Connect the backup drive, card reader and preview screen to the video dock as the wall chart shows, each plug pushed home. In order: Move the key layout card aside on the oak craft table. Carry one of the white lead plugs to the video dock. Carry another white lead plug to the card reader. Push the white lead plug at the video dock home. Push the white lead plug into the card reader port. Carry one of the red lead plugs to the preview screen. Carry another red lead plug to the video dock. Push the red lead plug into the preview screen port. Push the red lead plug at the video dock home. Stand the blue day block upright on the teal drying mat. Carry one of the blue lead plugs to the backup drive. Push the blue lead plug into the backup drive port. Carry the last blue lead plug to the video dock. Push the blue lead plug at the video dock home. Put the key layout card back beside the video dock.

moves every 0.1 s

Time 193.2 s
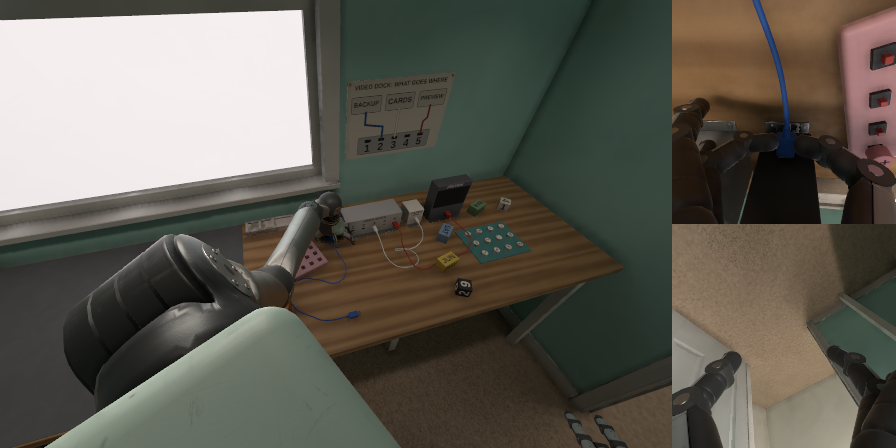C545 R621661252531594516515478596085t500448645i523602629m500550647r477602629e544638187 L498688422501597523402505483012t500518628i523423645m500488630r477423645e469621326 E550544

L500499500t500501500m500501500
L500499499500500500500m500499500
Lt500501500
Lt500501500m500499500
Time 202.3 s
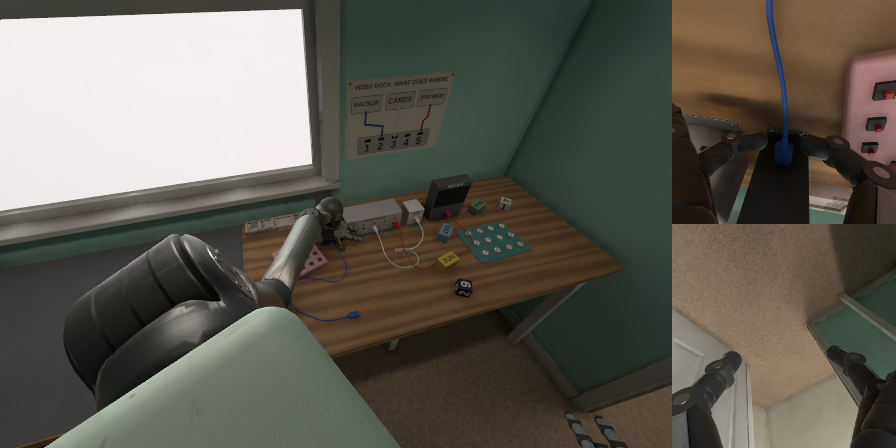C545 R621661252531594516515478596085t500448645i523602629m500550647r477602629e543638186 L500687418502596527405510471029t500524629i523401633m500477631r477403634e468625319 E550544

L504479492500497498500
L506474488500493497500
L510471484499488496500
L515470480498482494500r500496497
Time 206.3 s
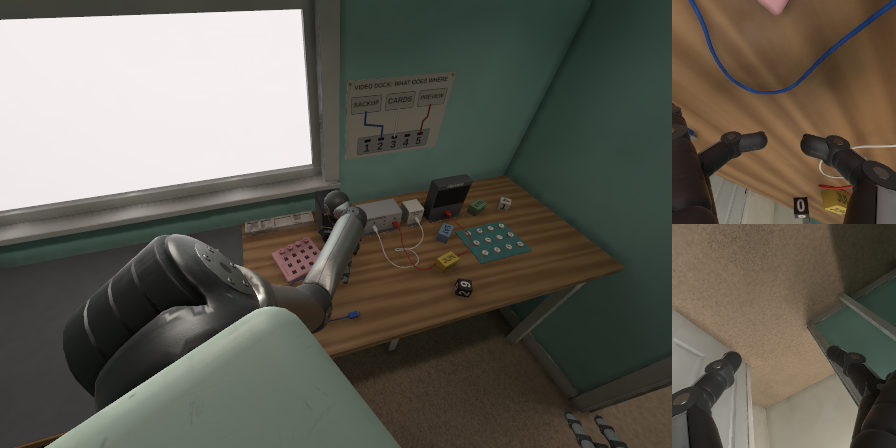C545 R621661252531594516515478596085t500448645i523602629m500550647r477602629e543638186 L516680392523597488538502592029t500524629i523401633m500477631r477397629e490624317 E550544

L499506499495488501500
L499503498497494501500
hold
hold
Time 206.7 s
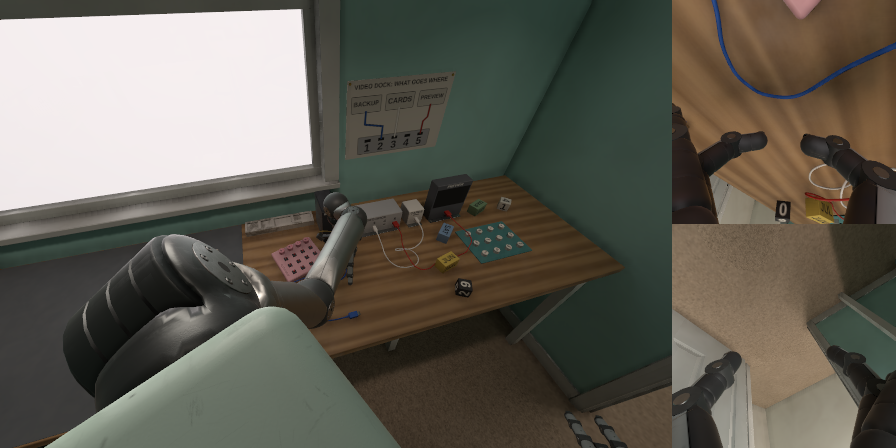C545 R621661252531594516515478596085t500448645i523602629m500550647r477602629e543638186 L516682392523596486527507596029t500524629i523401633m500477631r477397629e491623318 E550544

L500499499501500500500
hold
hold
B498497500
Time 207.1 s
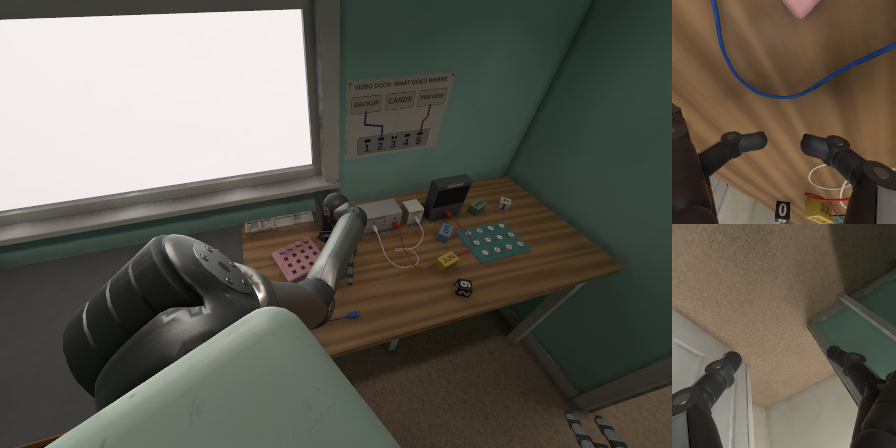C545 R620661252531594516515478596085t500448645i523602629m500550647r477602629e543638186 L516682392523596487527507596029t500524629i523401633m500477631r477397629e491623318 E550544

B492488500
B483475501
B476464501
B471457501
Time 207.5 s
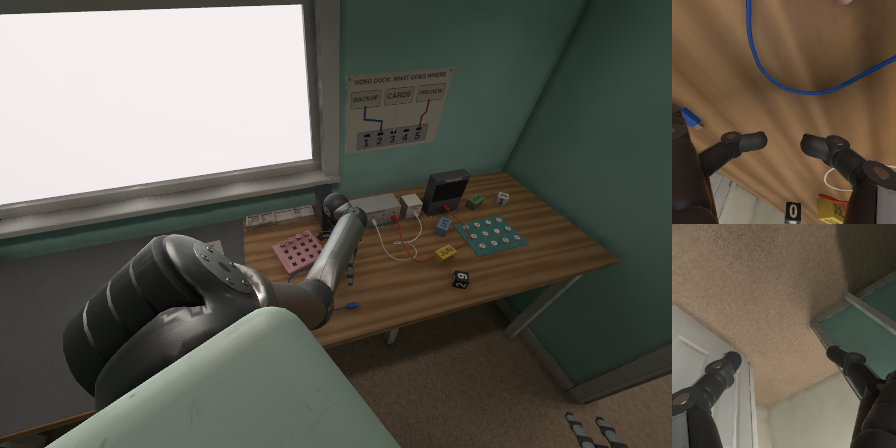C545 R621660250531594516515479597085t500448645i523602629m500550647r477602629e543637184 L517682390523596486527507596029t500524629i523401633m500477631r477397629e491623316 E550544

B469453501
B470455501
B473461501
B479469501
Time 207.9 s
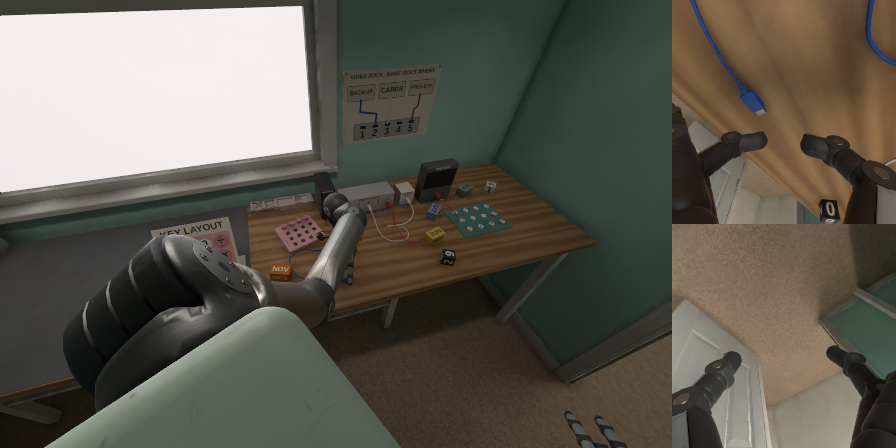C545 R620661253531594517515478596085t500448645i523602629m500550647r477602629e543638188 L516682393523596487527506596029t500524629i523401633m500477631r477397629e491623320 E550544

B488481500
hold
hold
hold
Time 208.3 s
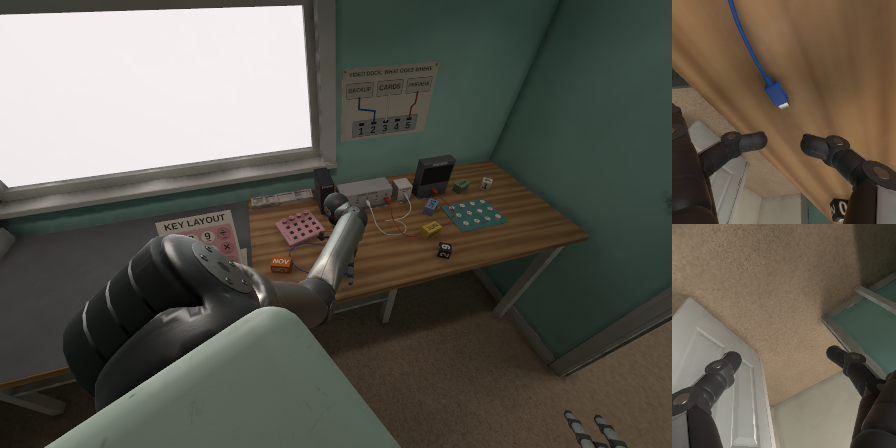C545 R621661253531594516515478596085t500448645i523602629m500550647r477602629e543638187 L516682393523596487527507596029t500524629i523401633m500477631r477397629e491623319 E550544

hold
hold
hold
hold
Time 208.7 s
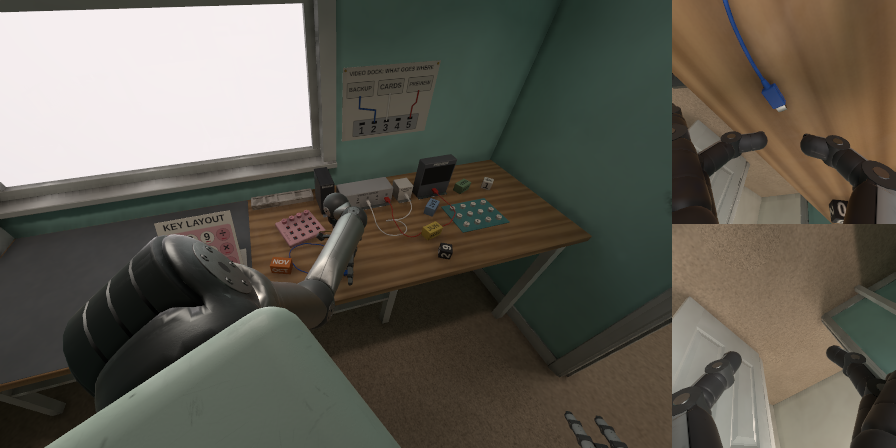C545 R621660252531594516515478596085t500448645i523602629m500550647r477602629e543638187 L516682392523596487527507596029t500524629i523401633m500477631r477397629e491623318 E550544

hold
L500499500
hold
L499498499501501500500
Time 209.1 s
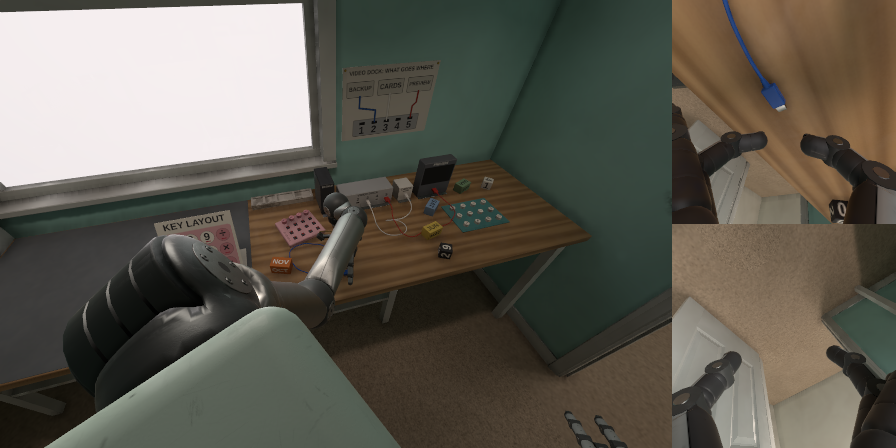C545 R621661252531594516515478596085t500448645i523602629m500550647r477602629e543638186 L516682392523596487527507596029t500524629i523401633m500477631r477397629e491623318 E550544

L499497499503506500500
L499496499506512500500
L499494499510520500500
L498492499513528500500
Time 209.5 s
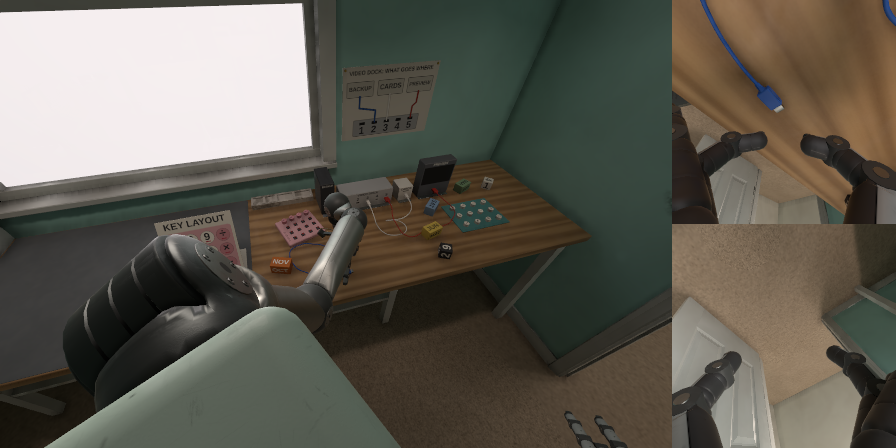C545 R620661252531594516515478596085t500448645i523602629m500550647r477602629e543638186 L516681392521597491545498590029t500524629i523401633m500477631r477397629e490625315 E550544

L498490500516536501500
L498489501518541503500
L498489500517541505500
L497489501517542506500
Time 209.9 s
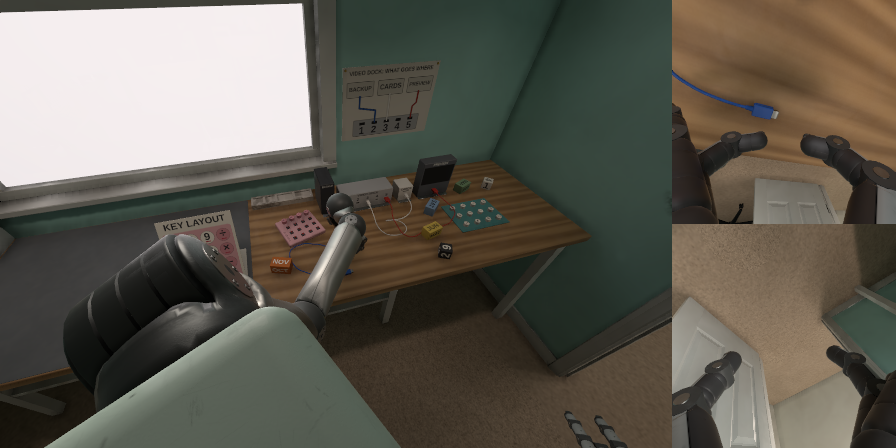C545 R621661252531594516515478596085t500448645i523602629m500550647r477602629e543638187 L515676393515599505587484546029t500524629i523401633m500477631r477397629e486630308 E550544

L498490501515542507500
L498491500514543508500
L499493500511543508500
L499496499509544508500
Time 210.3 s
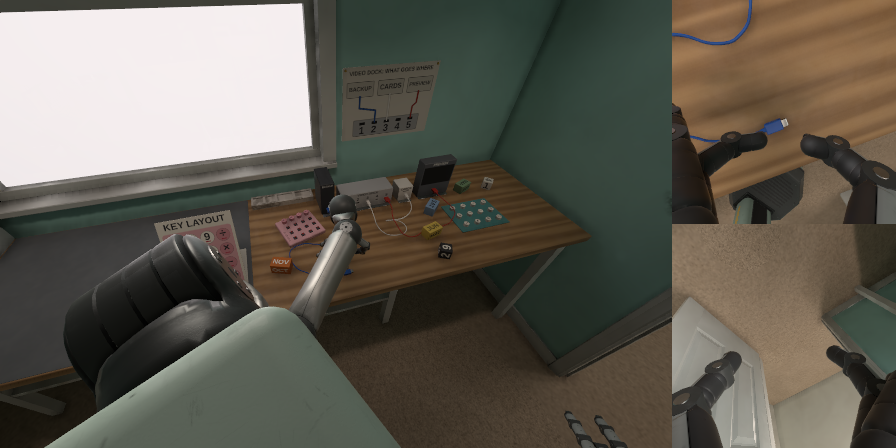C545 R621661252531594516515478596085t500448645i523602629m500550647r477602629e543638187 L514673394511598516598492479029t500524629i523401633m500477631r477397629e482632302 E550544

L499497500508544508500
L500498500507545508500
L500499499506544508500
L500499499505544508500
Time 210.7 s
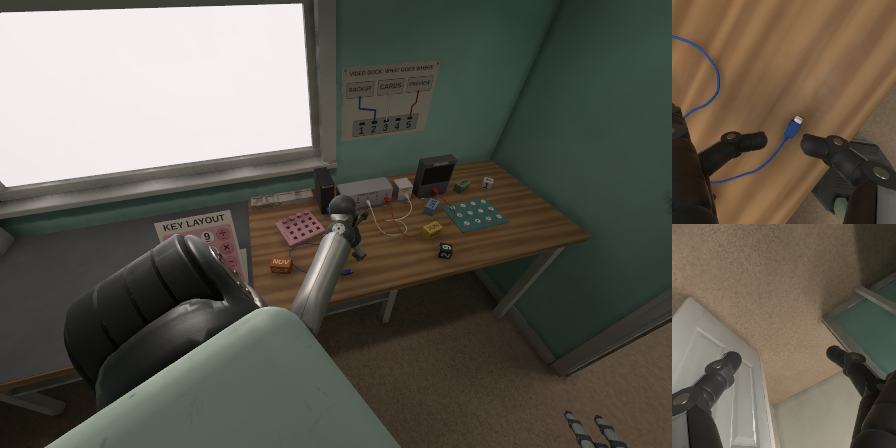C545 R621661252531594516515478596085t500448645i523602629m500550647r477602629e543638187 L514673395511598518562507422029t500524629i523401633m500477631r477397629e482633299 E550544

L500499499505545509500
L500499499506545508500
L500499499506545508500
L500498499506544508500
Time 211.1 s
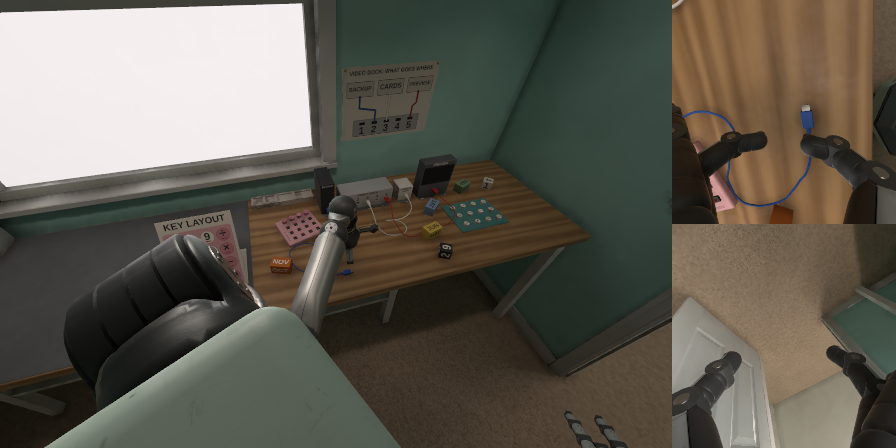C545 R621661252531594516515478596085t500448645i523602629m500550647r477602629e543638187 L514673395511598518496519402029t500524629i523401633m500477631r477397629e484633299 E550544

L500499498505544508500
L500499498505544509500
L500499499506545509500
L500499499506545508500
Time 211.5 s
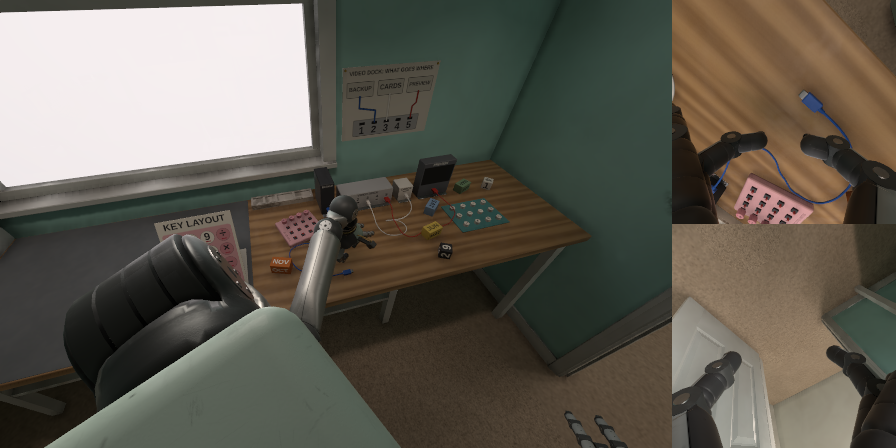C545 R621661252531594516515478596085t500448645i523602629m500550647r477602629e543638187 L514673394511598518440521423029t500524629i523401633m500477631r477397629e485633300 E550544

L500499499505545508500
L499499498505545508500
L499501498505546508500
L499503496504545507500
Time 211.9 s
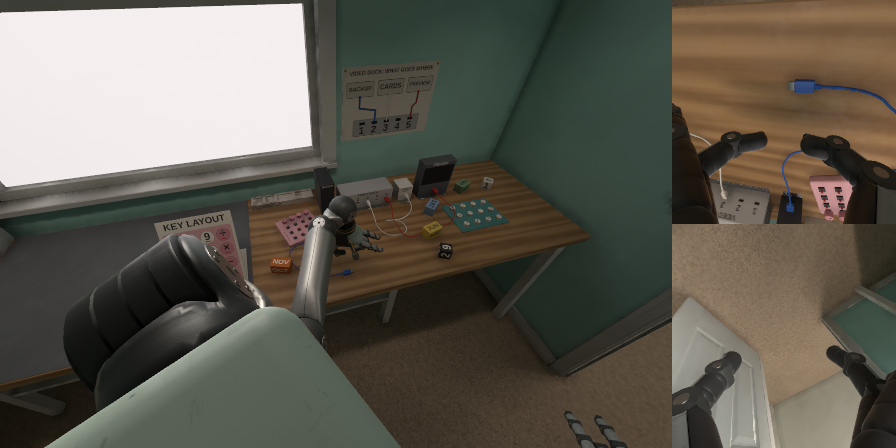C545 R621661252531594516515478596085t500448645i523602629m500550647r477602629e543638187 L514673394512598517401513490029t500524629i523401633m500477631r477397629e488632301 E550544

L496505494503545505500
L496507493502545503500
L495509492501546501500
L494510492501544500500
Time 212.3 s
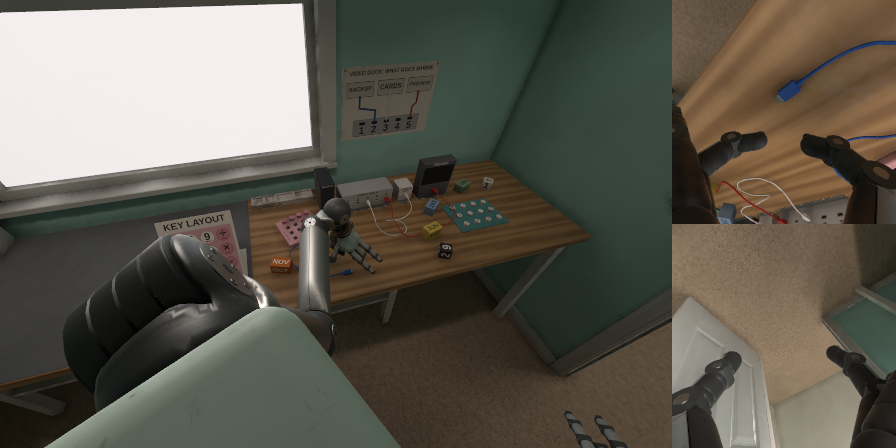C545 R621661252531594516515478596085t500448645i523602629m500550647r477602629e543638187 L513676392516598512413508549029t500524629i523401633m500477631r477397629e494629304 E550544

L494511491502545499500e513491510
L494510491502544498500e509494507
L495508492503539497500e507495506
L496506494503530497500e504497506
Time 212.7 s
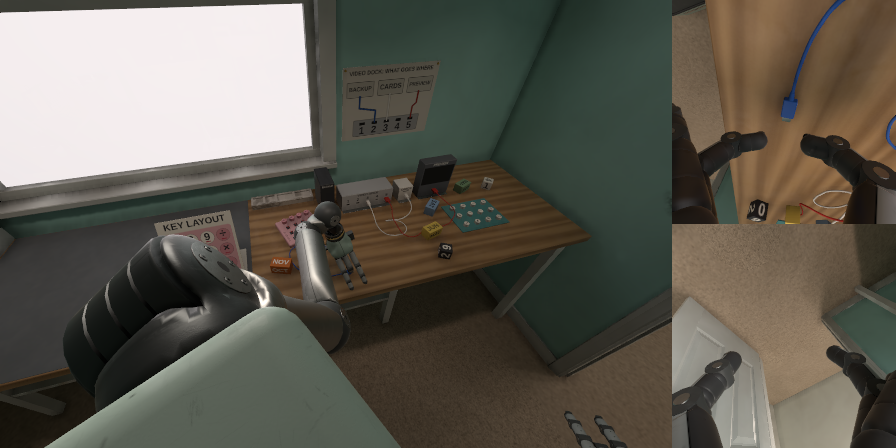C545 R621661252531594516515478596085t500448645i523602629m500550647r477602629e543638186 L511681388525597500469508595029t500524629i523401633m500477631r477397629e499626308 E550544

L496505495502521498500e501498504
L497502497502513499500e499499502
L499500498501506500500
hold
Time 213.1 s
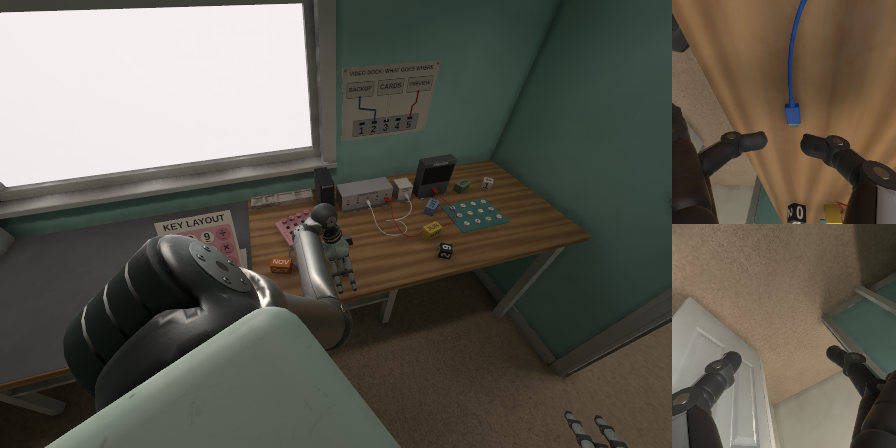C545 R621661252531594516515478596085t500448645i523602629m500550647r477602629e543638186 L510683387526596496491507599029t500524629i523401633m500477631r477397629e500625309 E550544

L500499499500500500500
hold
hold
L499503500
L500508501
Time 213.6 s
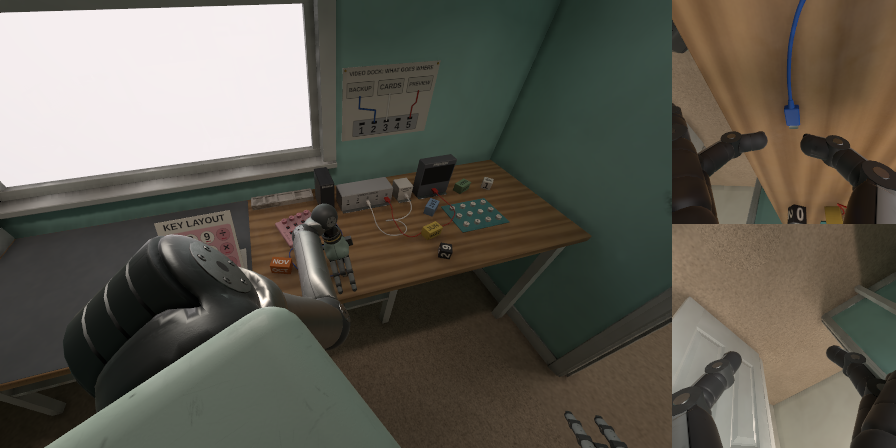C545 R621661252531594516515478596085t500448645i523602629m500550647r477602629e543638187 L510684387526596496491507599029t500524629i523401633m500477631r477397629e499625309 E550544

L501514501
L501517501
L500517501
L500515500500500499500
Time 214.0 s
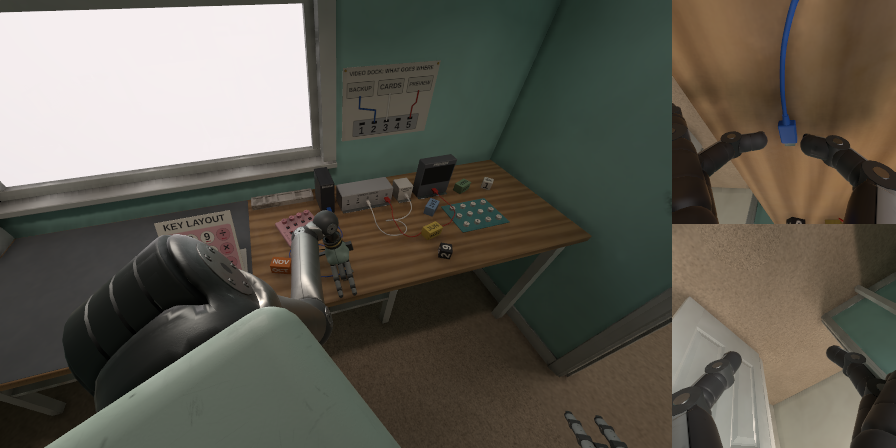C545 R621661252531594516515478596085t500448645i523602629m500550647r477602629e543638186 L510692388526596495491507599029t500524629i523401633m500477631r477397629e490628310 E550544

L500511499
L500508499
L499505499
hold
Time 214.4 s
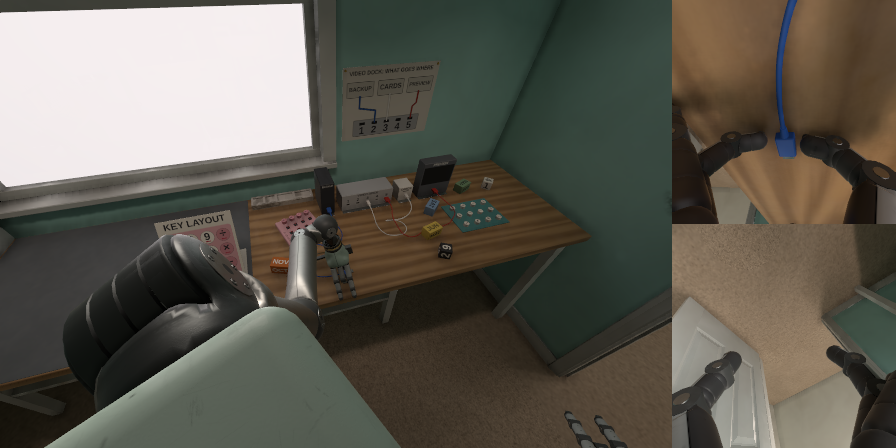C545 R621661252531594516515478596085t500448645i523602629m500550647r477602629e543638187 L510695388527596496491507599028t500524629i523401633m500477631r477397629e486629310 E550544

L500501499
Lt500501500
Li500497498
L500500498
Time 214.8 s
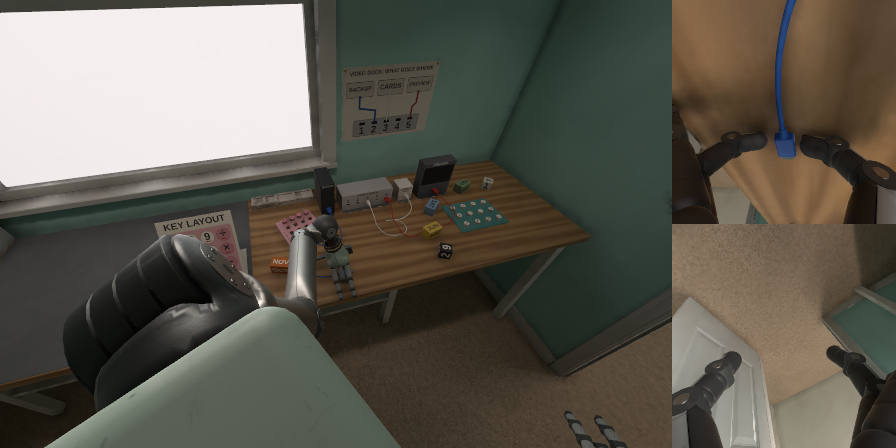C545 R621661252531594516515478596085t500448645i523602629m500550647r477602629e543638187 L510696388527596496491507599028t500523628i523400632m500477631r477397629e485629310 E550544

Lt500499501i500496496m500503500
Lt500496501i500498498m500505500
Lm500505500
Lt500496501m500505500
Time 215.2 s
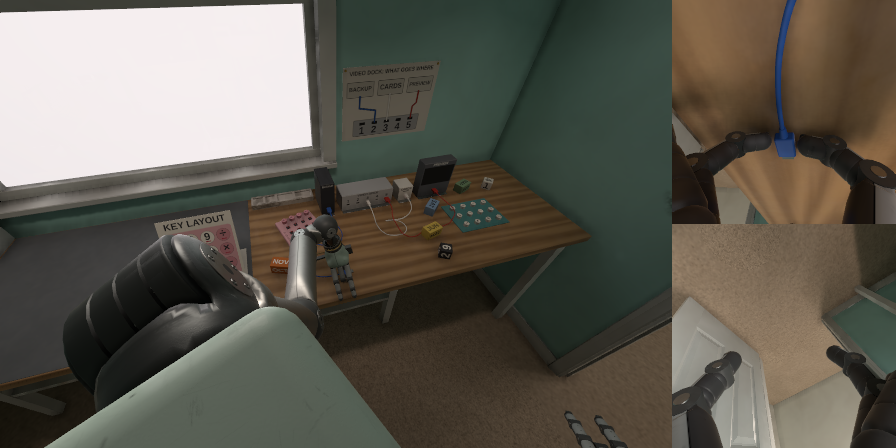C545 R621661252531594516515478596085t500448645i523602629m500550647r477602629e543638187 L510695388527596496491507599021t500521628i523398629m500482631r477397629e486629310 E550544

Lm500506500
Lt500497501
L500500498m500506499
Lt500501500m500502499r500501501
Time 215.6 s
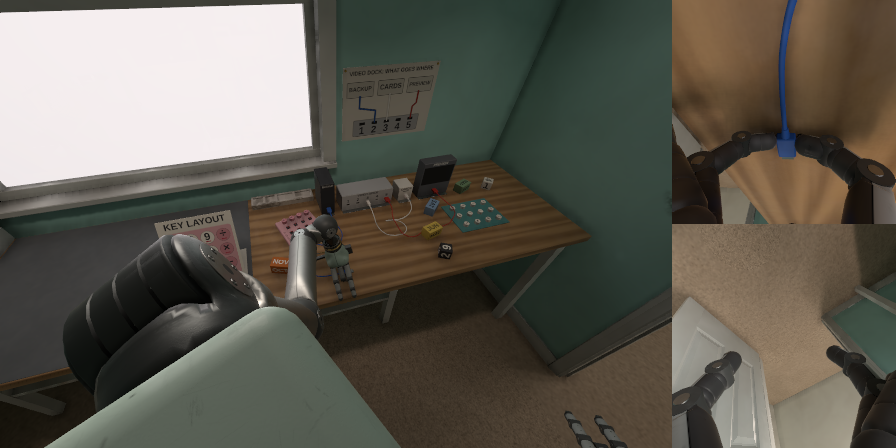C545 R621661252531594516515478596085t500448645i523602629m500550647r477602629e543638187 L510695388527596496491507599016t500519629i523398629m500486631r477397629e486629310 E550544

Lt500499499i500502502m500504497r500503503
Li500506505m500505497r500506505
Lt500497499m500506497r500506505
Li500506505m500505498r500506505
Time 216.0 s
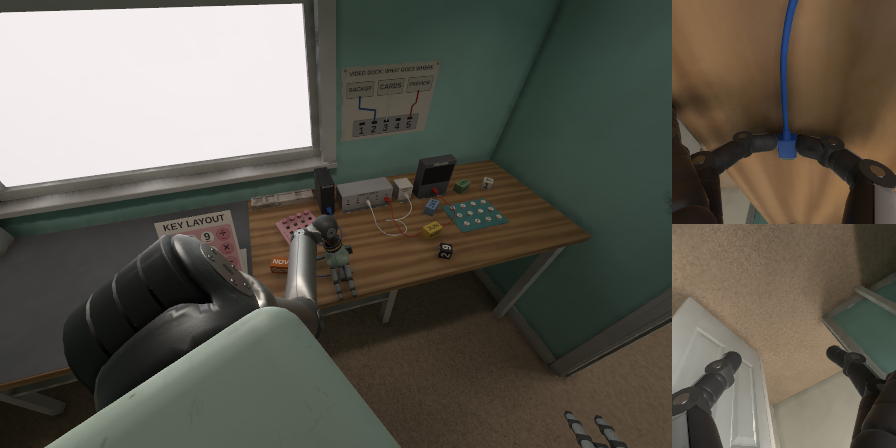C545 R621661252531594516515478596085t500448645i523602629m500550647r477602629e543638187 L510695388527596496491507599015t500519628i523401632m500487630r477402633e486629310 E550544

Li500506505r500506505
Li500506505r500506505
Li500506505r500506504
Lr500503502
hold
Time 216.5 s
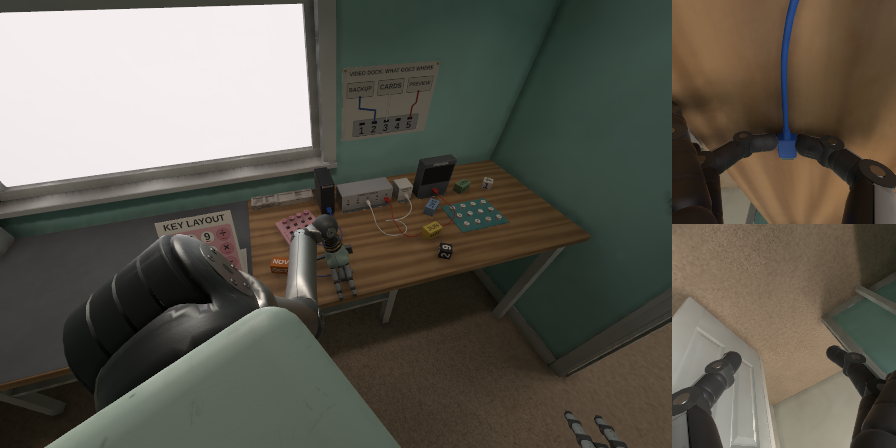C545 R621661252531594516515478596085t500448645i523602629m500550647r477602629e543638187 L510695388527596495491508599014t500519628i523403634m500487630r477409639e486629311 E550544

Li500506504r500502501
hold
Lt500494497i500505503m500508496
L500498499t500489495i500506504m500516491r500502501
L500496499t500484491m500523484r500503501
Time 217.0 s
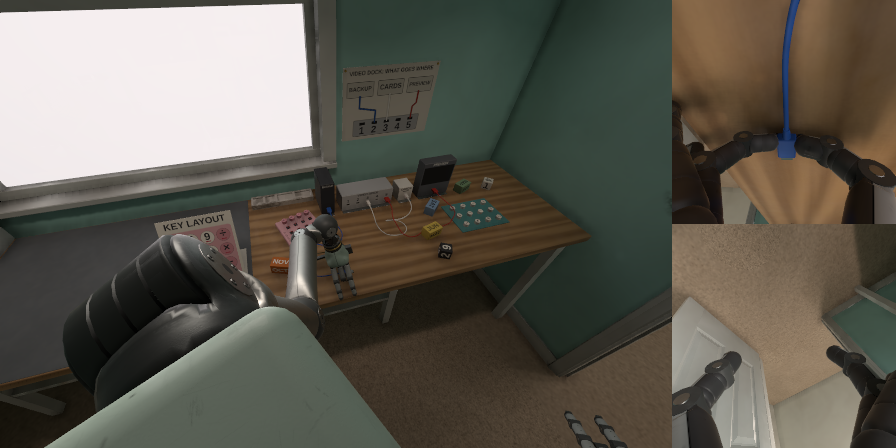C545 R621661252531594516515478596085t500448645i523602629m500550647r477602629e543638187 L510695388527596495491508599013t500518628i523405635m500488630r477413640e486628311 E550544

L500493499i500507505r500504502
L499489499t500486492i500507504m500521487r500506503
L498485498501498501500t500489494i500507504m500517491r500507504
L498482497500494502500t500493497i500507504m500512495r500507503
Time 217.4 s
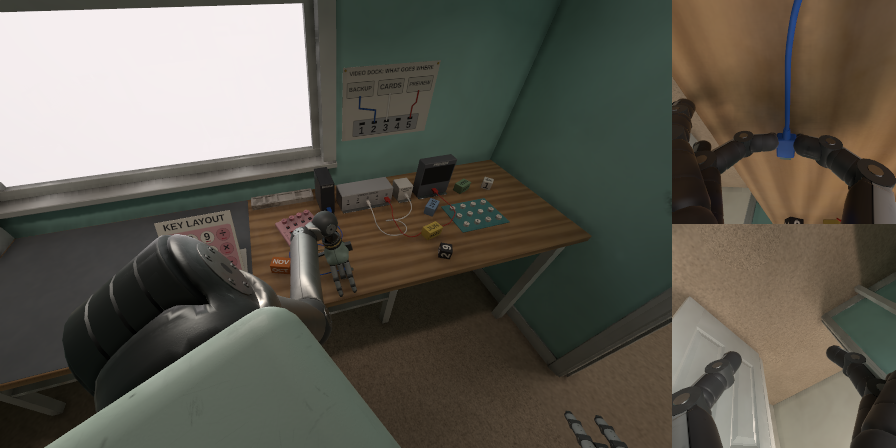C545 R621661252531594516515478596085t500448645i523602629m500550647r477602629e543638186 L510690388526596496489507599013t500518628i523413640m500488630r477419644e490628310 E550544

L497482496500489503500t500493496i500507504
L495484495500484504500i500507504m500512494
L492487494500479505500i500507503
L491489494501476505500t500491495m500514492
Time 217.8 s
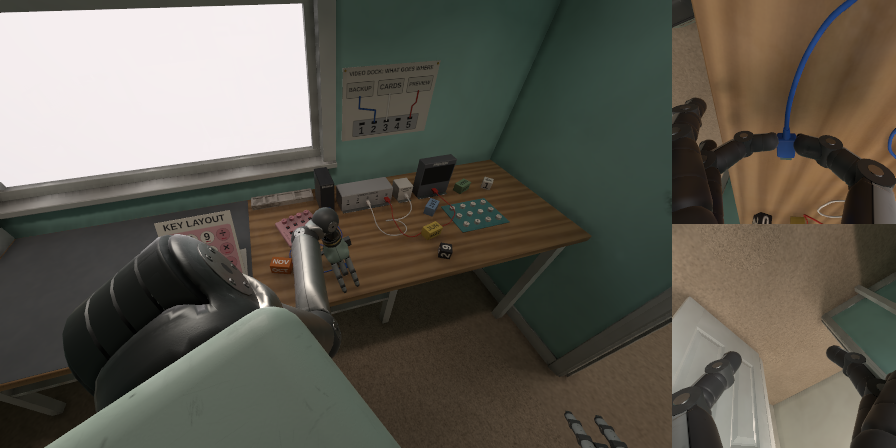C545 R621661252531594516515478596085t500448645i523602629m500550647r477602629e543638186 L507685386521598502466506594013t500518629i523420644m500488631r477423645e494629304 E550544

L491490493502474505500t500490494i500502501m500516490
L490490493502473505500t500488493m500519488
L491490493503473504500t500487492m500521487
L491490493504473503500t500485491m500523485
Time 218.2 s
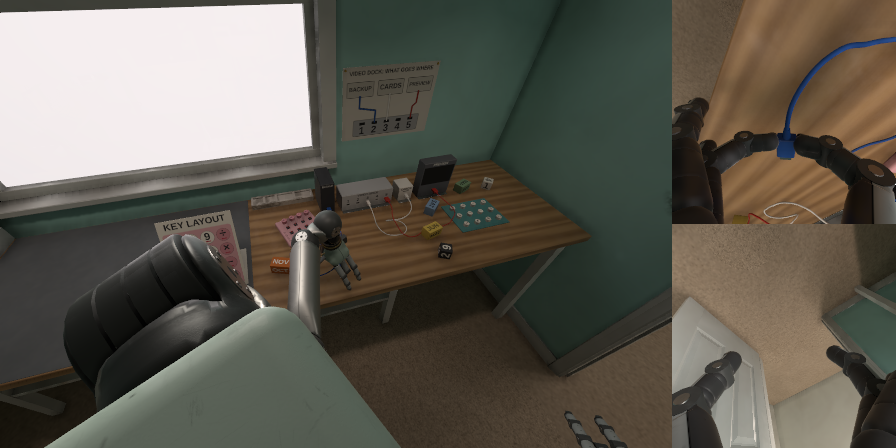C545 R621661252531594516515478596085t500448645i523602629m500550647r477602629e543638187 L503680384509599513428497569012t500518629i523422645m500488631r477423645e488634294 E550544

L491491493505473502500t500484490m500524483
L490491493505474501500
L491492494505477500500
L493493495504481500500
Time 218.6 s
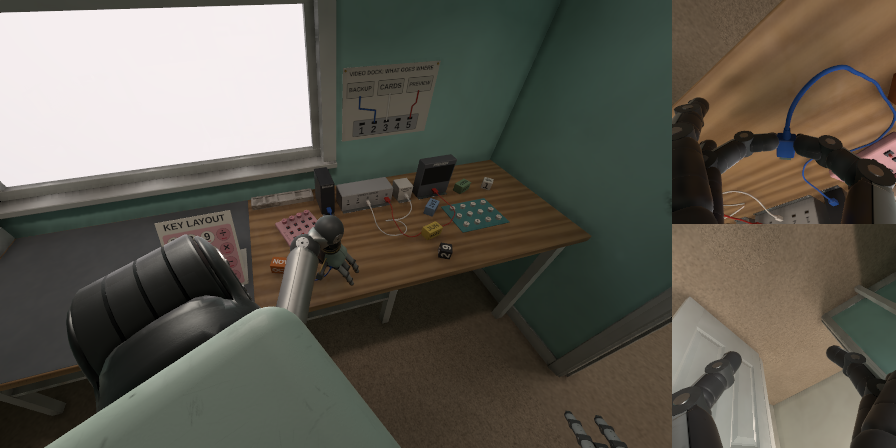C545 R621661252531594516515478596085t500448645i523602629m500550647r477602629e544638187 L499677382500597522408492537012t500518629i523422645m500488631r477423645e477637288 E550544

L496496496503487500500
L497497497502492500500
Lt500486491i500501500m500521486
Lt500490494i500503501m500516491r500502501
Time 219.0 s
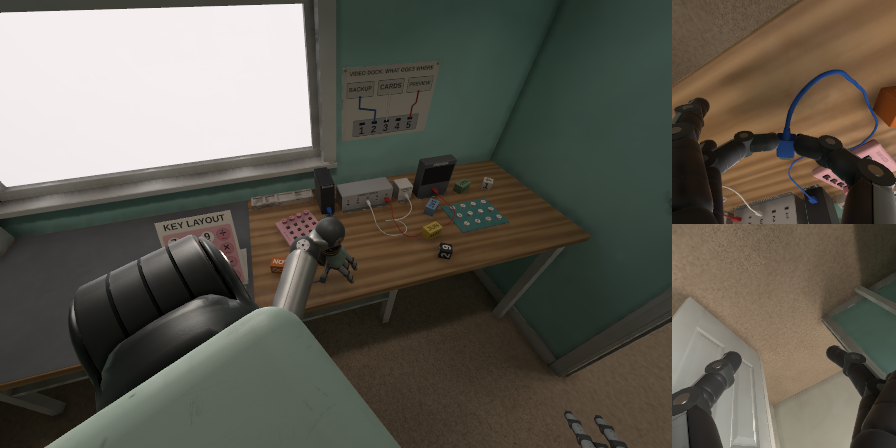C545 R621661252531594516515478596085t500448645i523602629m500550647r477602629e544638187 L498676381497597525404490527012t500518629i523423645m500488631r477423645e472637286 E550544

Lt500493496m500512494
Li500501500r500501501
Li500499500 B501500500
Lr500499500 B506499502
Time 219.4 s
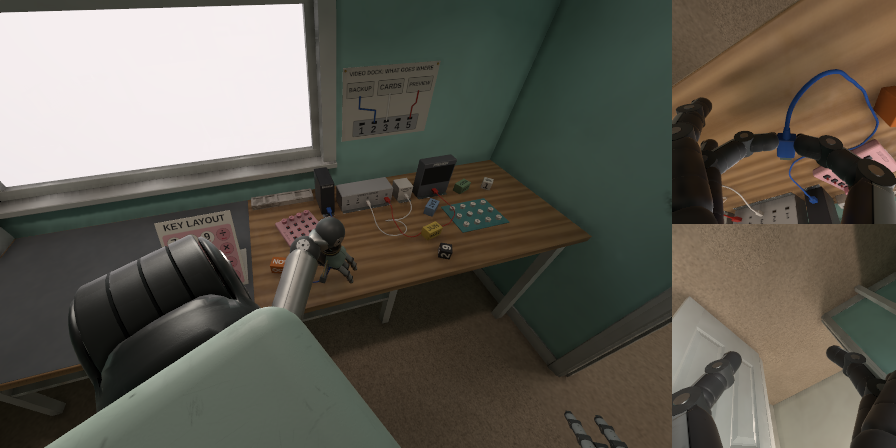C545 R621661252531594516515478596085t500448645i523602629m500550647r477602629e544638187 L498676381498597525404491528013t500518629i523424646m500488631r477424646e472637286 E550544

B514499506
B523498509
B532498512
B538497515
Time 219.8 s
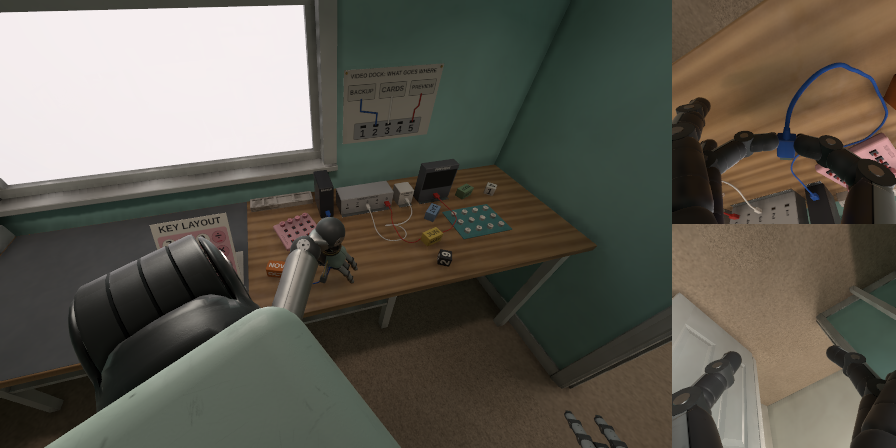C545 R621660252531593516515478596085t500448645i523602629m500550647r477602629e544638187 L498676381498597525404491528013t500518629i523423646m500488631r477423646e472637287 E550544

B546497518
B551496520
B555496521
B557496522
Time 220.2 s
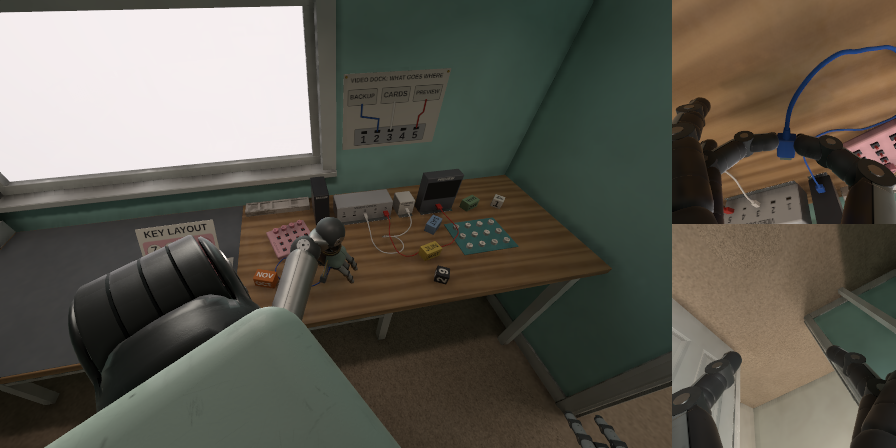C545 R621661252531594516515478596085t500448645i523602629m500550647r477602629e541638185 L498676381498597525404491528013t500518629i523423646m500488631r477423646e470637285 E550544

B561496524
B561496524
B560496523
B560496523
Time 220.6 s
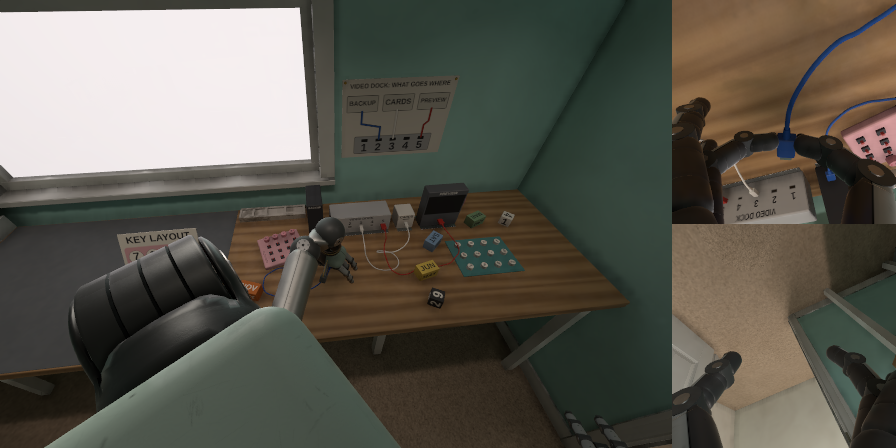C545 R621661252531594516515478596085t500448645i523602629m500550647r477602629e540638184 L498676381498597525404491528013t500518629i523423646m500488631r477423646e469637284 E550544

B557496522
B552496521
B546496518
B539497515
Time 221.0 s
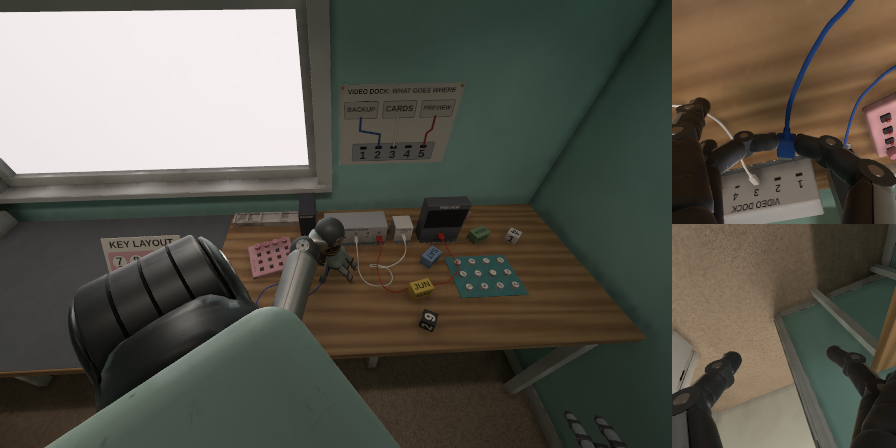C545 R620661252531594516515478596085t500448645i523602629m500550647r477602629e542638186 L497676380497597524404490528013t500518629i523423646m500488631r477423646e471637285 E550544

B532498512
B524498510
B515499506
B507500503
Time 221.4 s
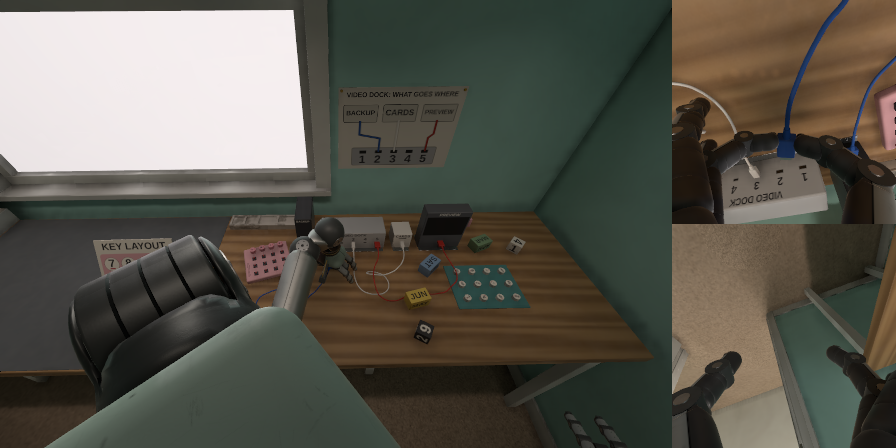C545 R620661252531594516515478596085t500448645i523602629m500550647r477602629e542638186 L497676380497597524404490528013t500518629i523423646m500488631r477423646e471637285 E550544

hold
hold
hold
hold
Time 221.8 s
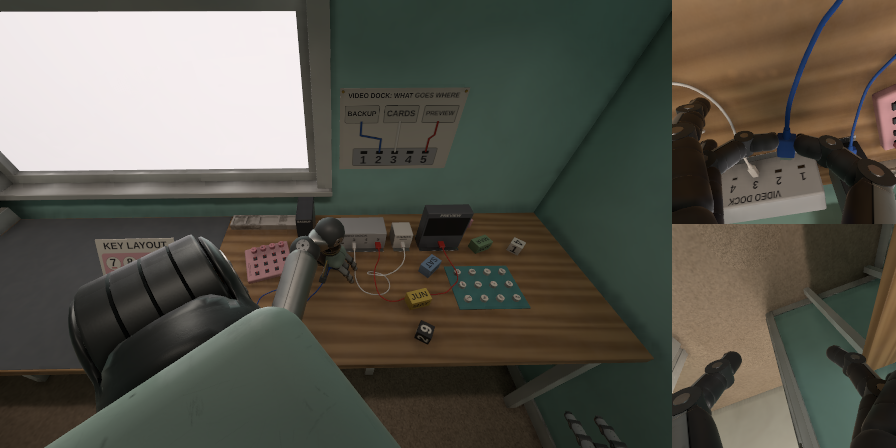C545 R621660252531594516515478596085t500448645i523602629m500550647r477602629e544638187 L498676381498597525404491528013t500518629i523423646m500488631r477423646e472637286 E550544

L503500505500498499500
L506500510499496497500
L510501517499494495500
L513503523498492493500
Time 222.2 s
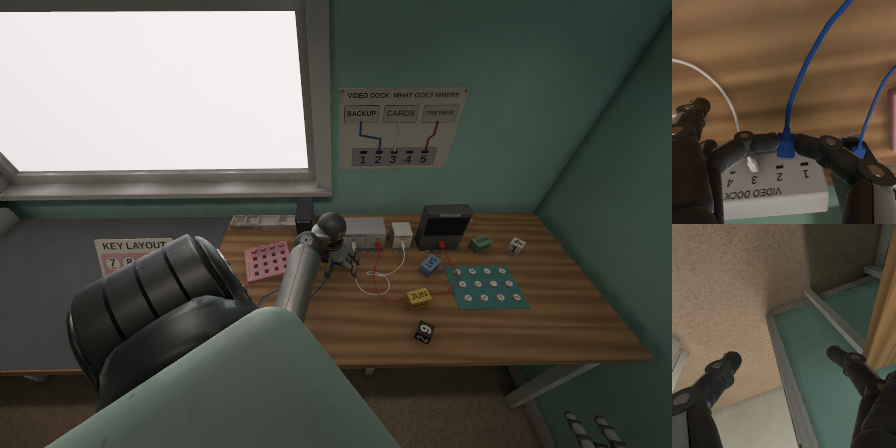C545 R621661252531594516515478596085t500448645i523602629m500550647r477602629e544638187 L501677387501597523402496521013t500518629i523423646m500488631r477423646e474636290 E550544

L514506527498491492500
L514510526498491493500t500491495m500513493r500499499
L512513522499493495500t500490494m500515491
L508514514500496497500t500488493m500518489
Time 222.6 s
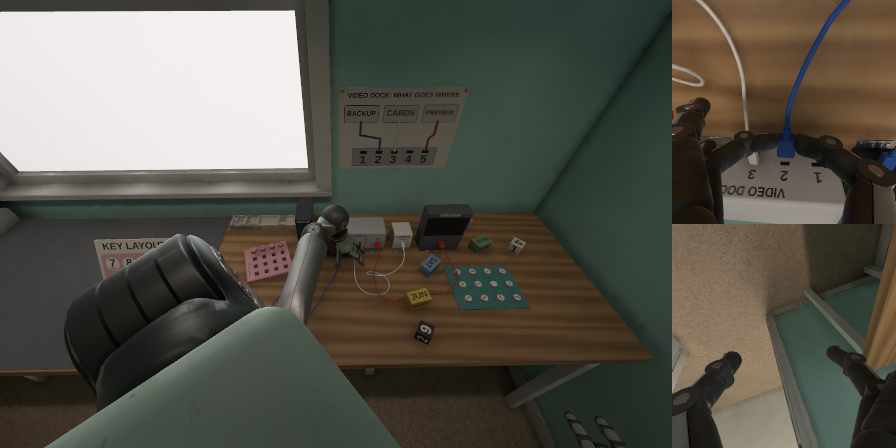C545 R621661252531594516515478596085t500448645i523602629m500550647r477602629e543638186 L507682397507598521401506509012t500518629i523423646m500488631r477423645e477633300 E550544

L504514508500498498500t500487492m500520487
L502512504t500485491m500522486
L501509502t500486491m500521486
L500506500t500490494i500502500m500516491r500502501
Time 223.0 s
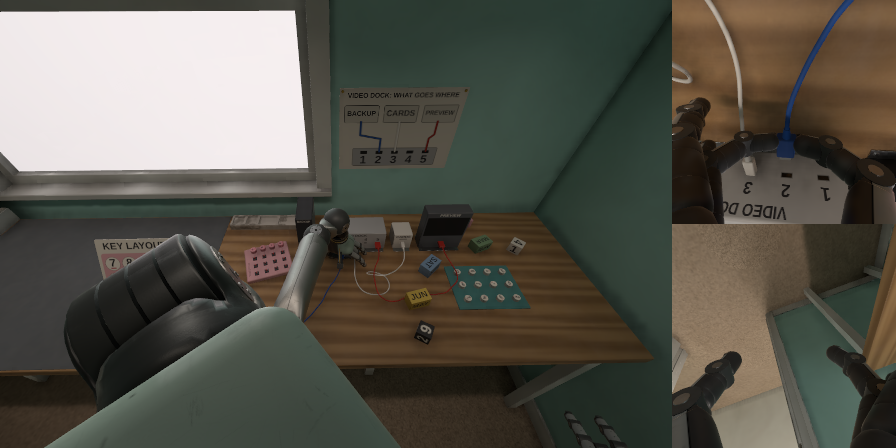C545 R621661252531594516515478596085t500448645i523602629m500550647r477602629e543638186 L508687400508598521401507508012t500518629i523423646m500488631r477422645e476632304 E550544

Lt500492496m500512494
Li500501500
Li500499500r500500501
L500499499i500498500r500499500
L500499500
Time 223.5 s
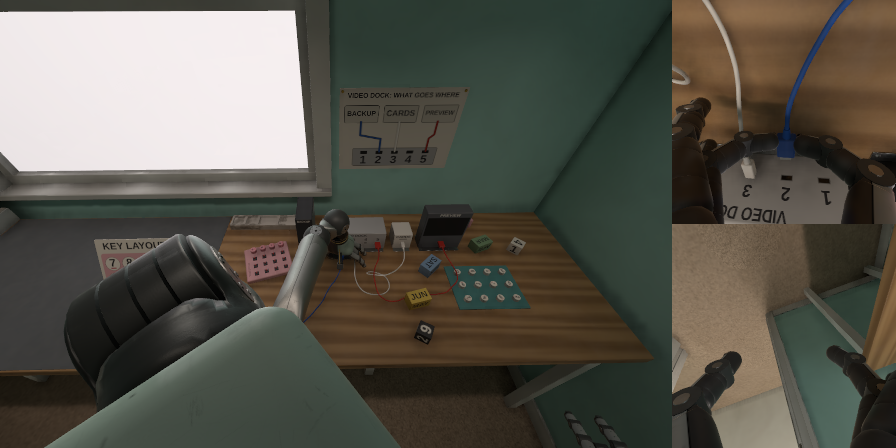C545 R621661252531594516515478596085t500448645i523602629m500550647r477602629e543638187 L508688400508597521401507508013t500518629i523423646m500488631r477423646e475632304 E550544

L500498502
L500498504
L499498507
L499497510500500499500
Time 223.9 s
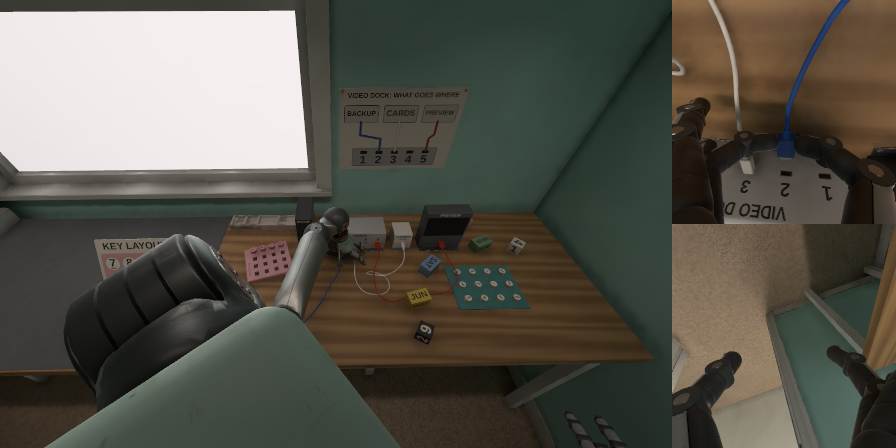C545 R621661252531594516515478596085t500448645i523602629m500550647r477602629e543638187 L508688403508597521401507508013t500518629i523423646m500488631r477423646e475632306 E550544

L500497511
L500498509
L499498506
L500498503
